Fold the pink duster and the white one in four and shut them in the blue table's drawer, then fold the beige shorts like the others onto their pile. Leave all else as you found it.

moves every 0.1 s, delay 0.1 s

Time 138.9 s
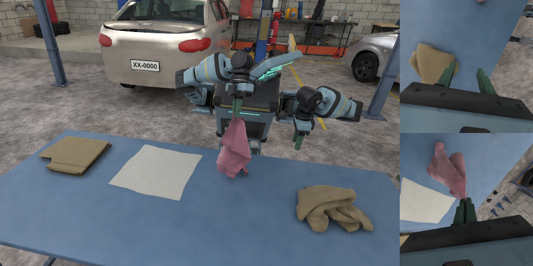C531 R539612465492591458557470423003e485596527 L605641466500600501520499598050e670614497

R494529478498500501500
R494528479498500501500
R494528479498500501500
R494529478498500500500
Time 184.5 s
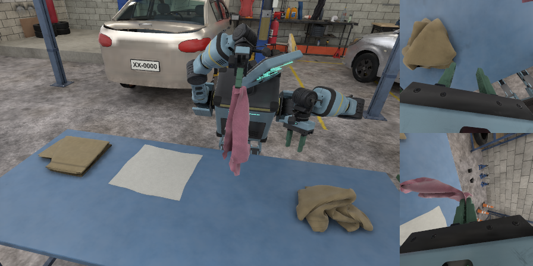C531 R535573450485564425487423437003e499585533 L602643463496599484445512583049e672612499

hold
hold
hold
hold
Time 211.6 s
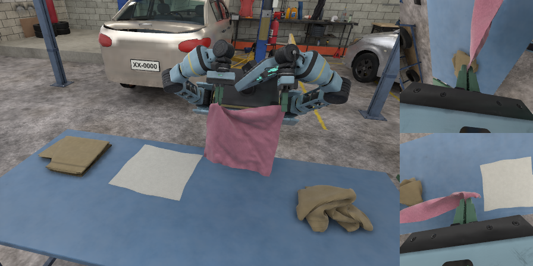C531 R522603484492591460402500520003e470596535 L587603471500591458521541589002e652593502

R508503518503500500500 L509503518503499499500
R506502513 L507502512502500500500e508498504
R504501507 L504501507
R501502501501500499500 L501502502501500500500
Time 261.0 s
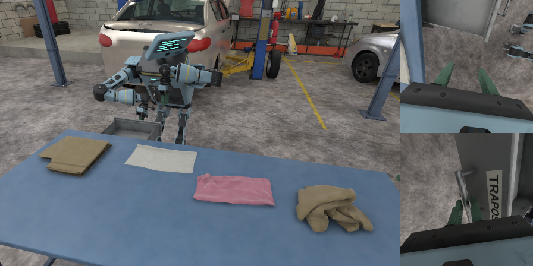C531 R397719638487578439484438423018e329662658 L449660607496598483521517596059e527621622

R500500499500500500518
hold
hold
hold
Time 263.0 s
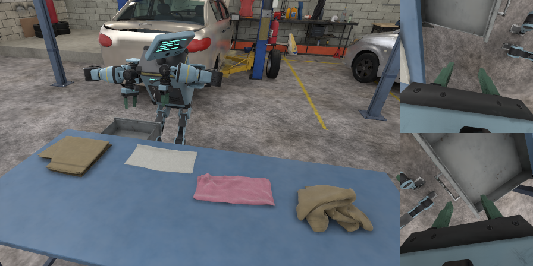C531 R386675628496598479444481419070e317632666 L449660607496598483521517596059e527621622

R486481474506516496504e505493497
R487484474505516497500e508494493
R487485474504517498504
R487486474504517498500
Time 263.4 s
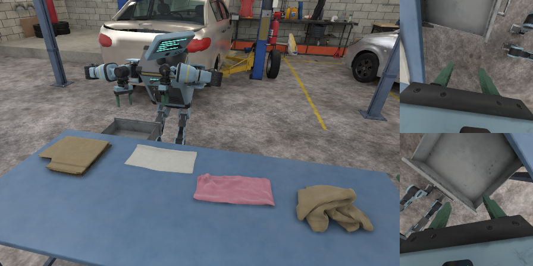C531 R381667617497599489425491434078e319628665 L449661607496598483521517596059e527621622

R487488474504516498504
R488490474503516498500
R490492475503516499500
R491494478503514499500
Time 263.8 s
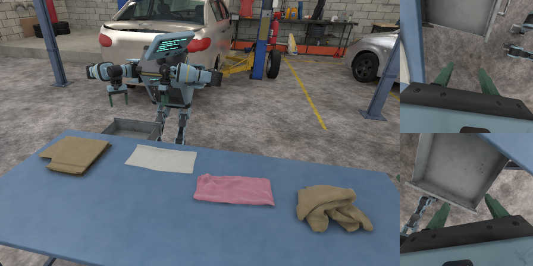C531 R376662606499600496411497454082e323626661 L449660607496598483521517596059e527621622

R493496482502511499503
R495498488501507499500
R497499492501504500500
hold
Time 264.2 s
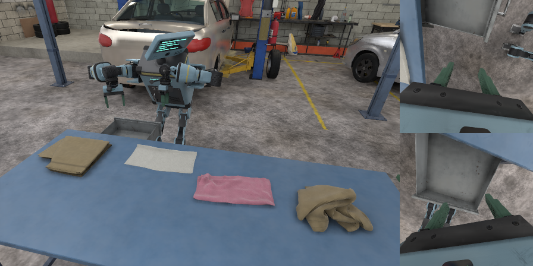C531 R374660599500600500405500467085e328625658 L449660607496598483521517596059e527621622

R500500499500501500500
hold
hold
B501501500
B502505500
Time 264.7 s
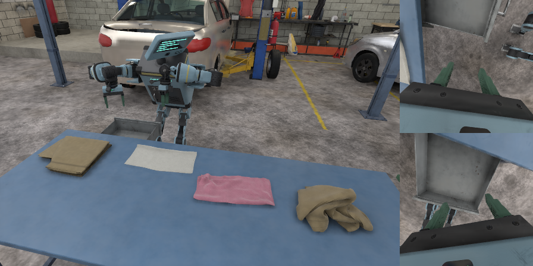C531 R374660598500600500405500469085e329625657 L449660607496598483521517596059e527621622

B504509500
B506514500
B509518501
B511522501
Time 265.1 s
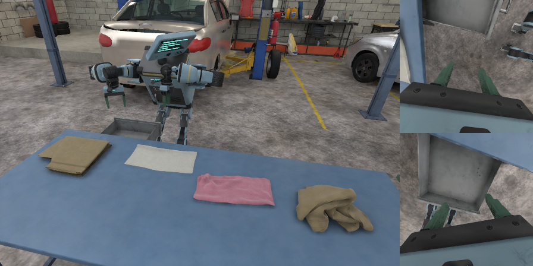C531 R378660595500600500405500469085e334625653 L453660604496598483521517596059e532621618

B512526501
B513530500
B515532500
B516534501
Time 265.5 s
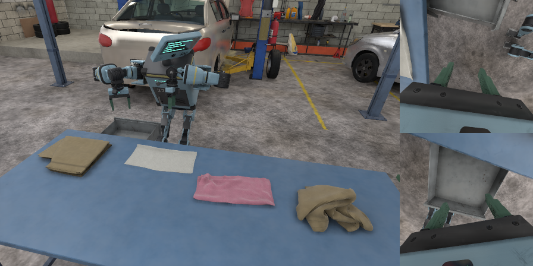C531 R389660587500600500405500469085e345625645 L464660596496598483521517596059e543621610

B517536501
B517537501
B517537501
B517537501
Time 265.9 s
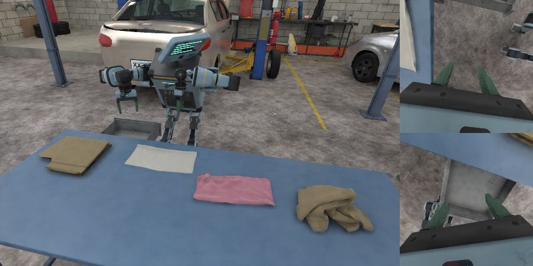C531 R403660576500600500405500468085e359625634 L478661586496598483521517596059e557621600

B517537501
B517536500
B516533500
B515531501
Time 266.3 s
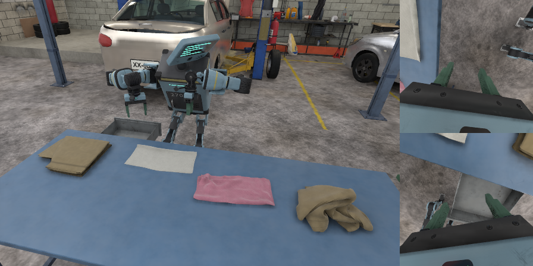C531 R417660566500600500405500468085e373625624 L492661575496598483521517596059e571621590

B513528501
B511525501
B509521500
B508517500
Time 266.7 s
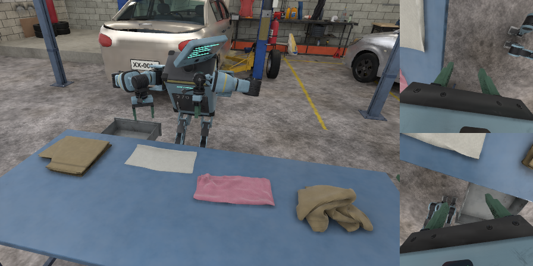C531 R427660559500600500405500468085e381625618 L502661568496598483520517596059e579621584

B506512500
B504507501
B502503500
B508502500
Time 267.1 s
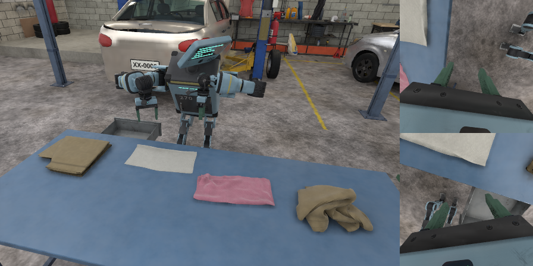C531 R432660555500600500405500468085e386625614 L507661565496598483520517596059e584621581

B520504499
B535508499
B547511499
B555513499
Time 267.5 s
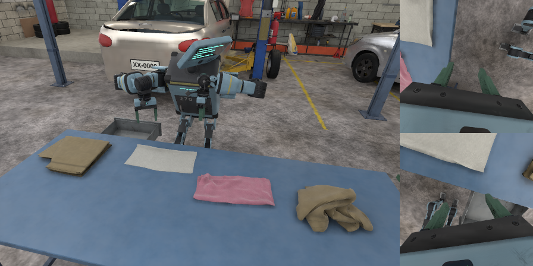C531 R432660545500600500405500468085e386625600 L507660554496598483521518596059e584621567

B558513498
B556512498
B551511499
B541509499
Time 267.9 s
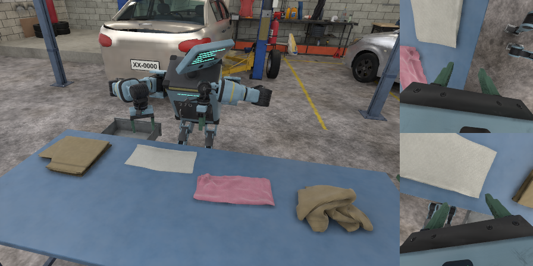C531 R432660519500600500405500468085e386625576 L506661528496598483521517596059e584621541

B529507499
B515504500
hold
hold
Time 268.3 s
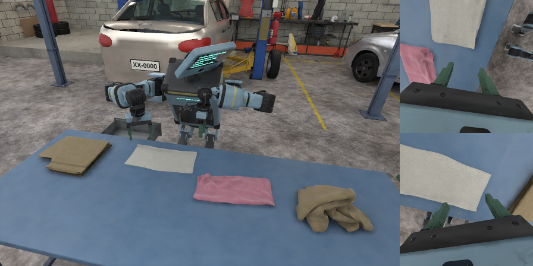C531 R432661508500600500405500469085e386625567 L507661517496599483521517596059e584621533

hold
hold
hold
hold
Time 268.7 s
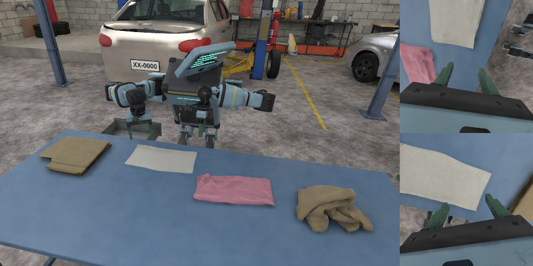C531 R432660509500600500405500469085e386625568 L507661518496598483521517596059e584621533

hold
R500500499 L499500500500498500503
R500501497500501500500e501495501 L498501500501496500500
R500501495500503500500 L496501501501494501500
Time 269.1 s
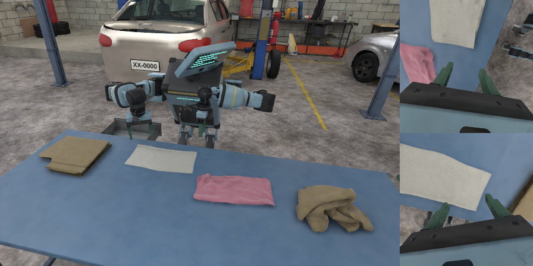C531 R432660508500600500405500469085e387624568 L506661518497598483519517597062e584621533

R501501493500504500500 L495502502501490501503
R502503491500505500500 L492503503502487501500
R502505489500507500500 L490504503503484501503
R502506488500507500500 L488505503503482501500
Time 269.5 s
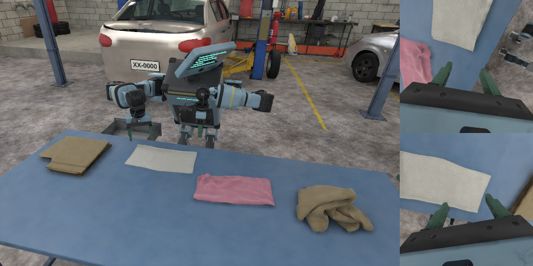C531 R432661505500600500403500475085e389624566 L504662519497599485503515599068e580621532

R504507488500507500500 L487506503502482501500
R505507489500507500500 L485506504502482502500
R505507490499507500500 L485506504503482502505e487498498
R506508490499507500500 L485507504503482501500
